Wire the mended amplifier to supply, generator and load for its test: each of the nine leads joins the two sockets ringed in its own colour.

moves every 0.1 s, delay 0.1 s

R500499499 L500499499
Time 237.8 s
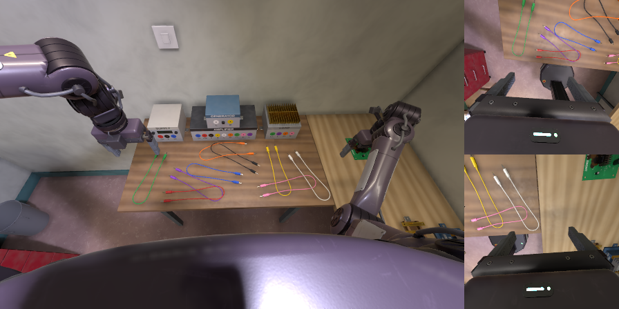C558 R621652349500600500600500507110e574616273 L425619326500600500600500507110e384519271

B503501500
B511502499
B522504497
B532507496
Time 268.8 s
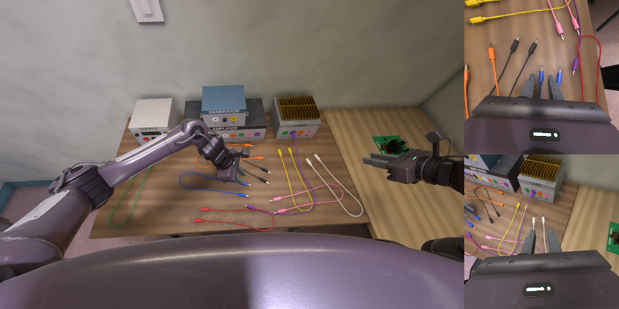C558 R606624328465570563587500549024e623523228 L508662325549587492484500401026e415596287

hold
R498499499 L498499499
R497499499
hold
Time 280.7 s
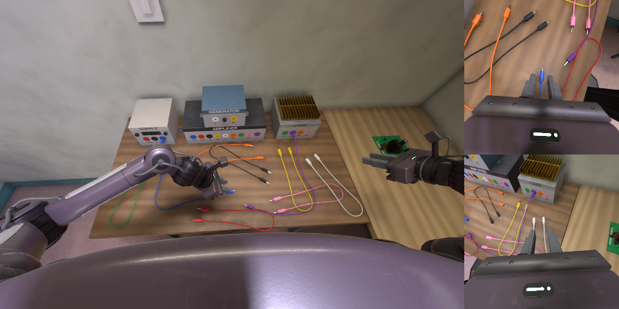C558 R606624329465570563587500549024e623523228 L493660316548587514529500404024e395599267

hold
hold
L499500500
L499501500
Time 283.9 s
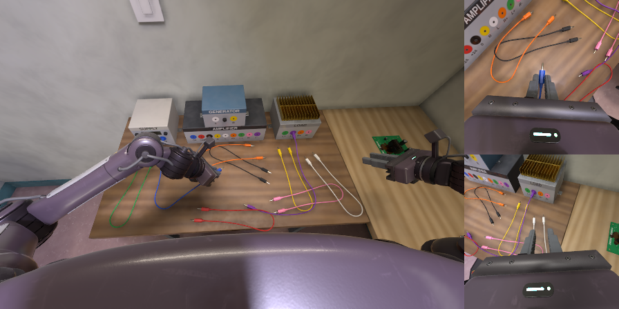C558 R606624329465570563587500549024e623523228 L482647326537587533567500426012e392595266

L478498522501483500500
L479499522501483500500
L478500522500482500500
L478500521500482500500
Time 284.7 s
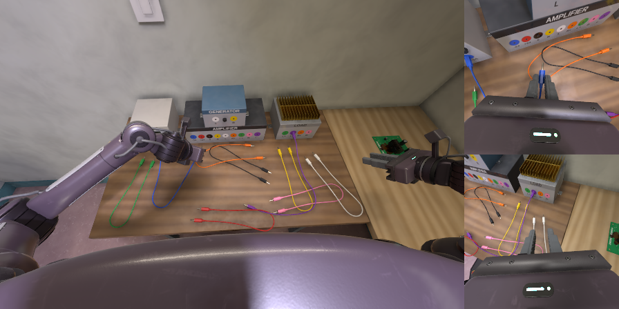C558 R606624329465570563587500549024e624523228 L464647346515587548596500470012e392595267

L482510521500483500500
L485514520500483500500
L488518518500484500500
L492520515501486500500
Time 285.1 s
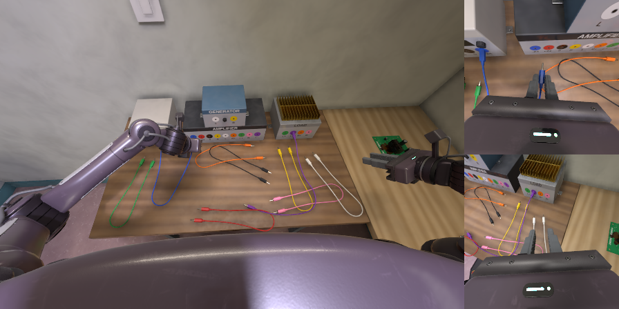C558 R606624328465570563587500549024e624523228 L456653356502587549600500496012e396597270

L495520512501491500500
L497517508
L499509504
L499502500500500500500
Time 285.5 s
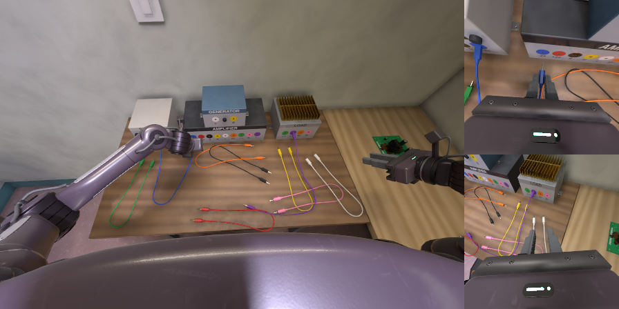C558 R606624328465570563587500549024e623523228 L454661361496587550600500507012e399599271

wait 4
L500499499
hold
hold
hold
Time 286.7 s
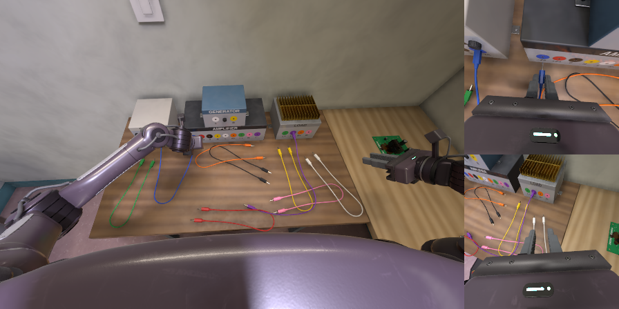C558 R606624328465570563587500549024e624523228 L454661364496586550600500508012e400599273

L499499507
L499499507
L499499507
L499499506
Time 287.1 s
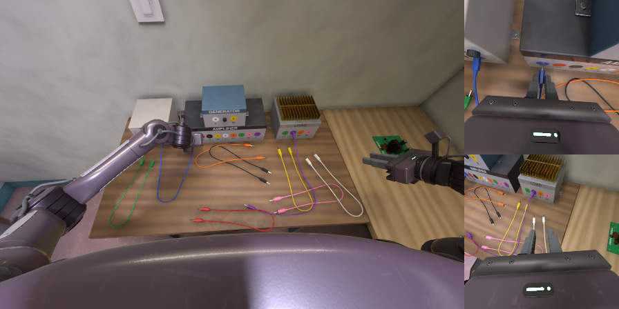C558 R606624328465570563587500549024e624523228 L454661368496586550600500508012e402599275

L499499504
hold
hold
hold
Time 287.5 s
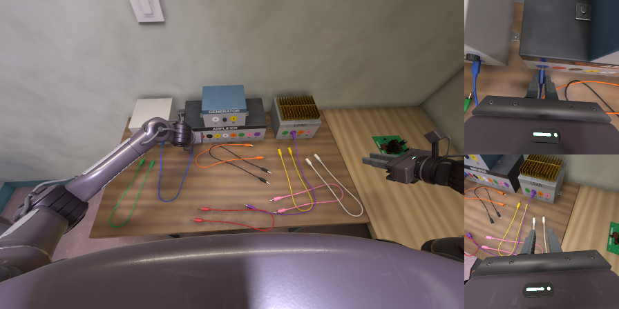C558 R606624329465570563587500549024e624523229 L454661369496587550600500508012e403598276

L499498503e500496504
L499498506
L498497509502500500500
L498496511503499500500
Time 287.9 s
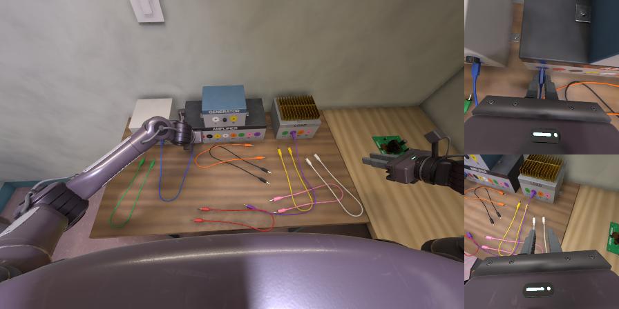C558 R606624329465569563587500549024e624523229 L454662370496587549600501508012e403598277

L498495514504499499500
L497495516
hold
hold
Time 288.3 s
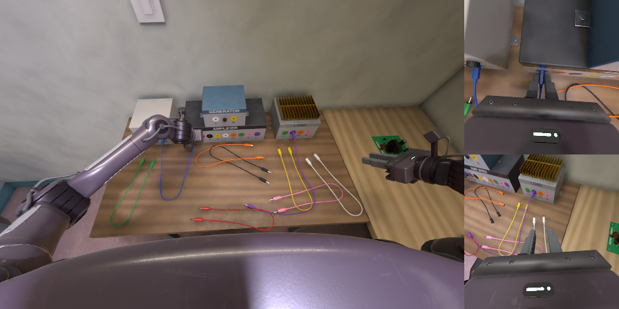C557 R606624329465569563587500549024e624523230 L453661372496587550600500508012e404597279

L499497507503499500500
L499499503502499500500
R499499500 L500500500501500499500
L500501498500500499500
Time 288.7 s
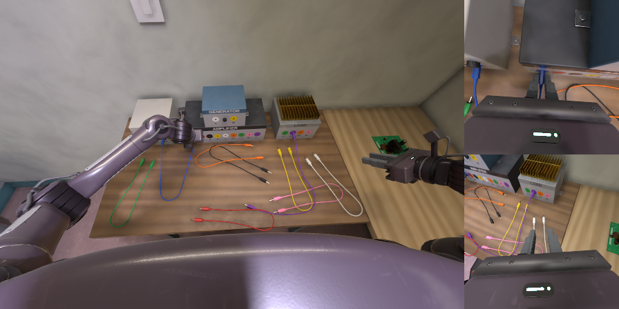C558 R606624329465570563587500549024e624523229 L453661372495587550600501508012e404598278

L500501498
hold
hold
L500501498500500500512
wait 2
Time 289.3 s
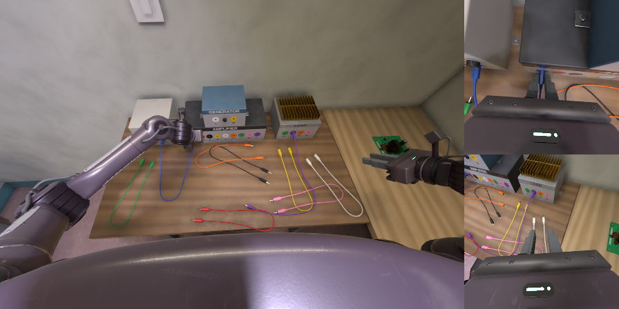C558 R606624328465570563587500549024e624523228 L453661371495586550600501508012e403598277

hold
hold
hold
L499494496
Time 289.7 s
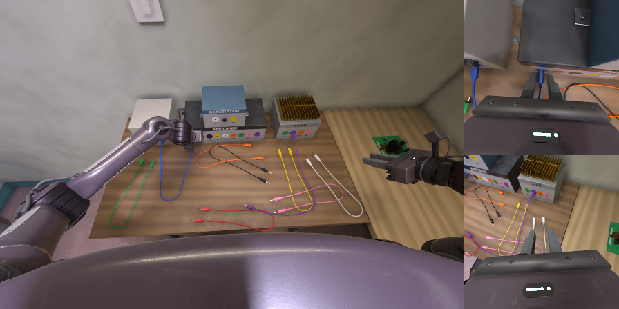C558 R606624328465570563587500549024e623523228 L454662371496587550600500508024e403598277

L500486491
L505480487500501499500
L513475484500504500500
L520477484500508500500e503500504
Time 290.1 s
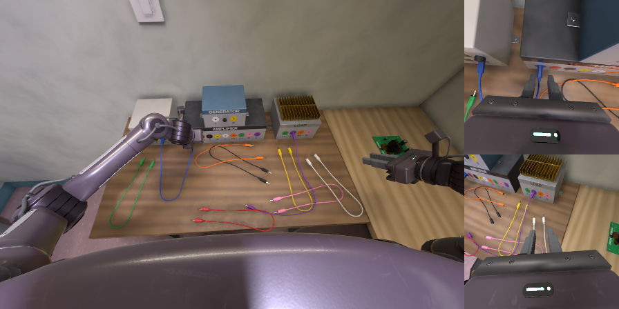C558 R606624328465570563587500549024e624523228 L455655367497586550600500507024e402598276

L526485488500513500500
L527492492500517500500
L528496494500518500500
L527498495500517500500
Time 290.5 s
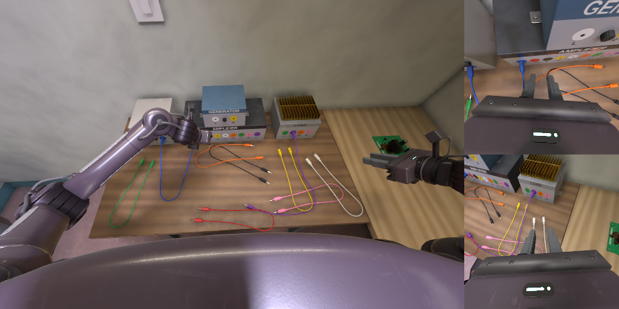C558 R606624328465570563587500549024e623523228 L467649362507586550599500485024e403598277

L527499496500517500500
L528499496500517500500
L528499496500517500500
L528500496500518499500
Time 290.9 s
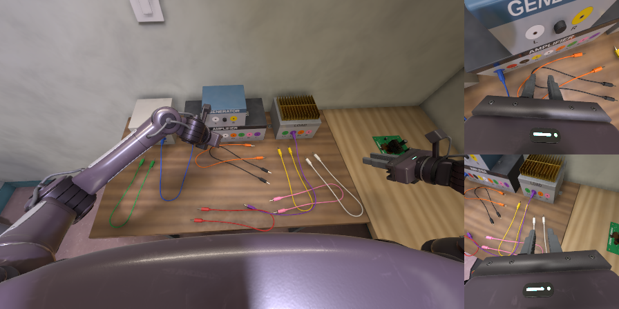C558 R606624328465570563587500549024e623522228 L480649361520587546592501460024e406597281

L528500496500518499500
L528500496500517500500
L527500495500517500500
L527499495500517500500
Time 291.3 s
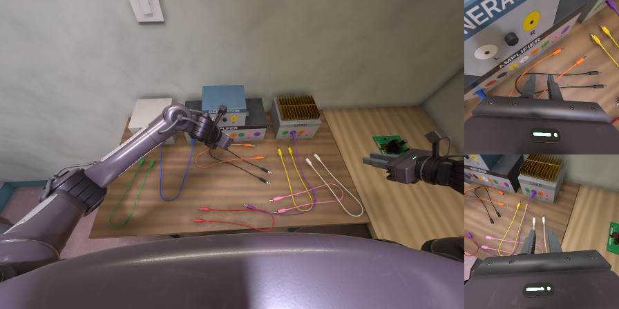C558 R606624328465570563587500549024e623522228 L493649360531587539578500437024e411596285

L527500495500517500500
L527500495500517500500e516492514
L527500495500518499500
L527500495500518499500
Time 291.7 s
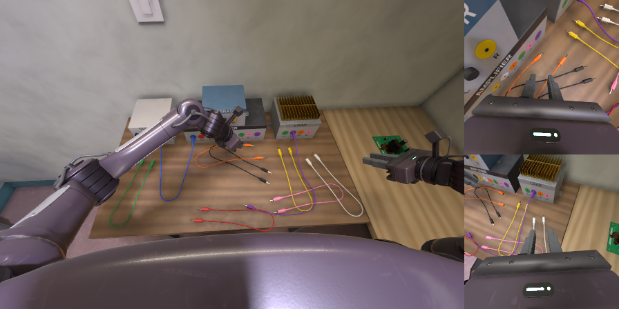C558 R606624328465570563587500549024e623522228 L505650358540587529558500419024e418594290

L526501494500517500500
L526503495500517500500
L525506495500517500500
L523510495500517500500
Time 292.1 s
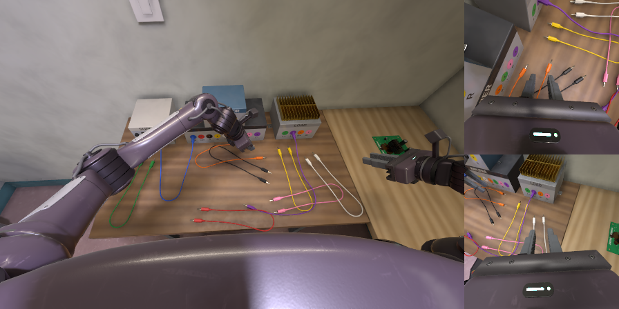C558 R605624328465570563587500549024e623522228 L517651357547587517534500406024e427591296

L519515495501517500500
L513518496501514500500
L506521497500510500500
L501516498500506499500
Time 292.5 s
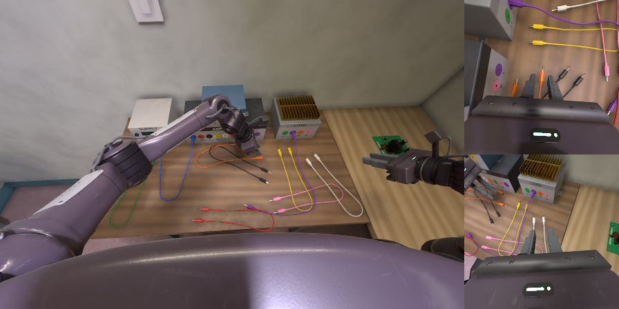C558 R605624328465570563587500549024e623522228 L525659356549587506511500401024e437589299

L499507498
hold
hold
L499499499
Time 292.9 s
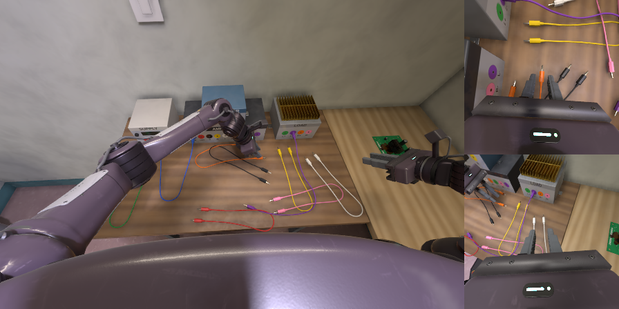C558 R605624328465570563587500549024e623522228 L525662355550586504508500400024e440589299

L500503499
L501510499
L502515499
L501517499
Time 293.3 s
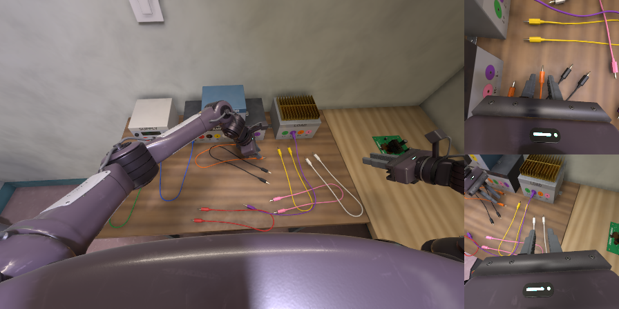C558 R605624328465570563587500549024e623522228 L526665356550586504508500400024e441589299

L501515499
L499511498
L499506499
L499503499
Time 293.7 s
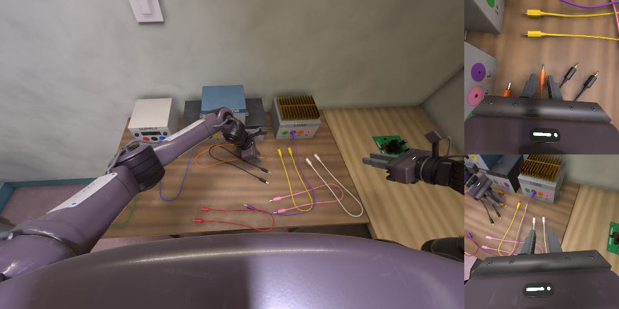C558 R605624328465570563587500549024e623522228 L526672355550586504508500400024e445590298

hold
hold
L499499499500500500476
hold
hold
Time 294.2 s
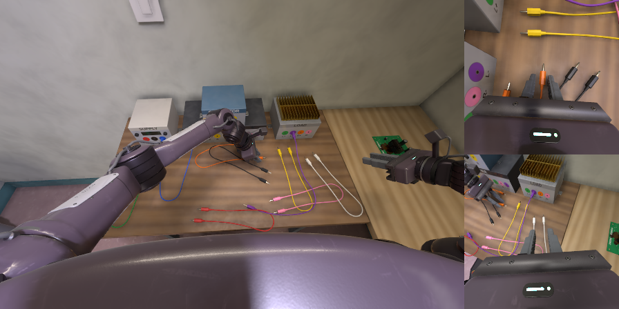C558 R605624328465570563587500549024e623522228 L526672356550586504508500400024e446590298

hold
hold
hold
L498497498
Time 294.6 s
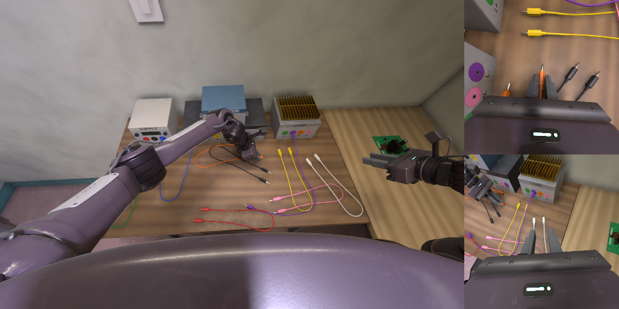C558 R605624328465570563587500549024e623522228 L526672356550586504508500400012e446590298

L498490497
L497484495500501500500
L493481485500506500500
L488482474500510500500
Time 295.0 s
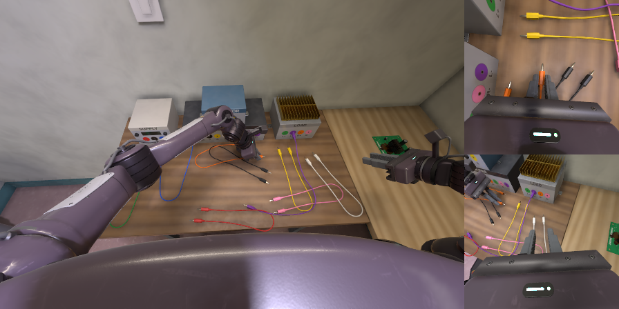C558 R605624328465570563587500549024e623522228 L525668354550587503506500400012e443590298

L484488465500513500500
L481493460500515500500
L480497458499516499500
L480500459499516499500
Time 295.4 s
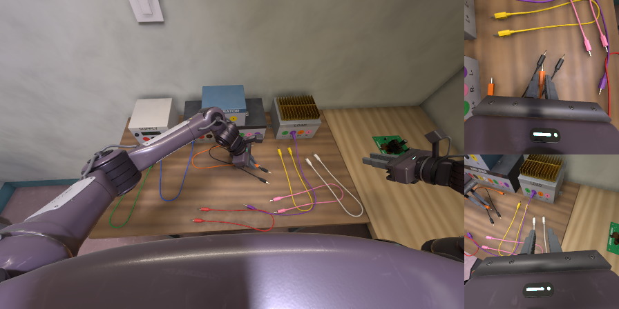C558 R605624328465570563587500549024e623522228 L519663339549587493486501401012e431592296

L481503461500515500500
L483506464500514500500
L486511471499511500500
L490515480500508500500
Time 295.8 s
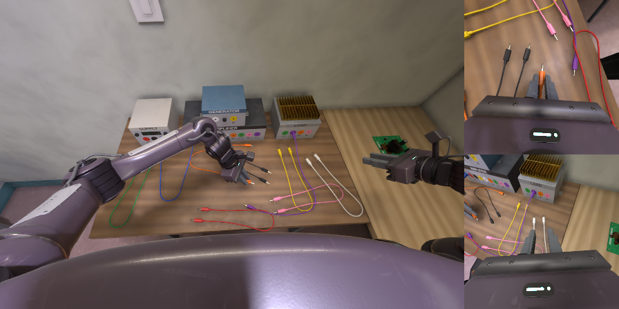C558 R605624328465570563587500549024e623522228 L511666322547586482464500407012e421594291

L494515490
L498513496500501500514
L499508499
hold
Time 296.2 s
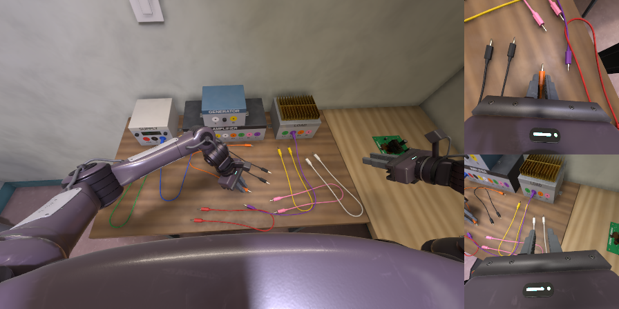C558 R606624328465570563587500549024e623523228 L509672319546586479459500409012e420596289

hold
hold
L499499499
L499498499
L499492499
